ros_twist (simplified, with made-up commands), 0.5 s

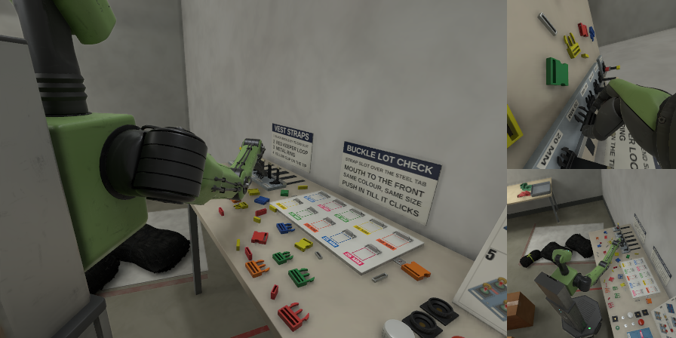R 813 -162 52, 45 -47 -76, 73 68 0, 17, tips 15 25 124, 14 69 125, 7 45 63, -10 42 56. Base. Camera -266 -389 439, 92 23 -32, 25 -97 1

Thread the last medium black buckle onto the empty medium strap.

twist: {linear: {x: 0.010, y: -0.010, z: -0.034}, angular: {x: -0.01, y: -0.02, z: 0.00}}
gripper: {position: 0.002}
thumb: {thumb_x: 0.000, thumb_y: 0.000, thumb_z: 0.000}
index: {index_x: 0.000, index_y: 0.000, index_z: 0.000}
middle: {middle_x: 0.000, middle_y: 0.000, middle_z: 0.000}
ring: {ring_x: 0.000, ring_y: 0.000, ring_z: 0.000}
cmd_vel: {linear: {x: 0.000, y: 0.000}, angular: {z: 0.000}}
